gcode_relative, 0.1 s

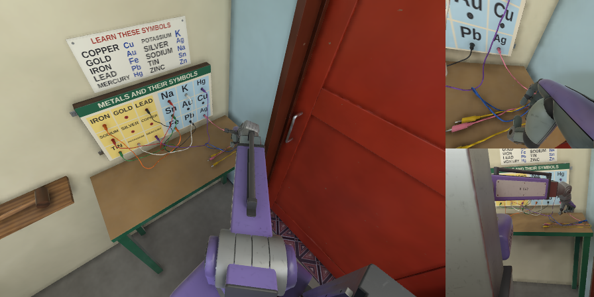R 507 -424 91, 20 22 -95, 67 -74 -3, 9, tips 17 28 104, 18 68 106, 6 36 87, -9 31 78, -18 32 70. Base. Camera 12 115 855, 48 -46 -74, -69 -72 0

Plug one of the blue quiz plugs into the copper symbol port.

G91 G1 X-0.3 Y-3.5 Z0.5 A-0.1 B0.1 C-4.2 S9.3
